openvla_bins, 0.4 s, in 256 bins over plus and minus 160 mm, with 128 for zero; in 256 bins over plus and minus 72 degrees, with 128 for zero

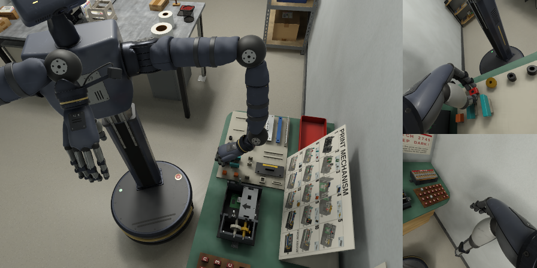R -242 53 674, 8 61 79, 22 76 -61, 96, tips 15 -12 123, 21 106 124, 4 106 125, -13 107 122, -28 104 102. L 104 114 1157, 2 62 79, 100 1 -3, 14, tips 15 -30 125, 24 -59 126, 6 -59 126, -10 -40 66, -21 -39 60. Base. Camera 1020, -8 -61 -79

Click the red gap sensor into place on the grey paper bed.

128 128 128 128 128 128 255 128 128 128 128 128 128 128 128 128 128 128 128 128 128 128 128 124 123 128 128 128 0 130 107 118 126 137 124 127 137 122 128 128 126 128 128 126 128 128 128
